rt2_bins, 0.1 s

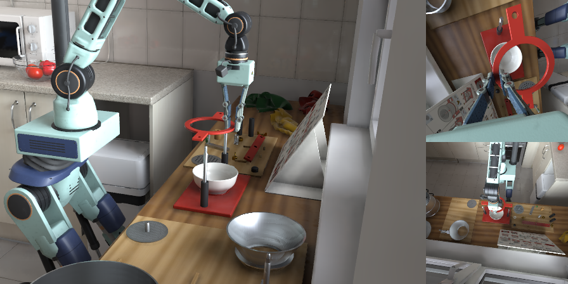R 520 17 227, 0 0 -100, -100 2 0, 15. Base. Camera 786 -1311 663, -22 91 -34, 97 25 3

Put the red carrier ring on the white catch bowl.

0 132 127 125 128 128 128 238 128 128 128
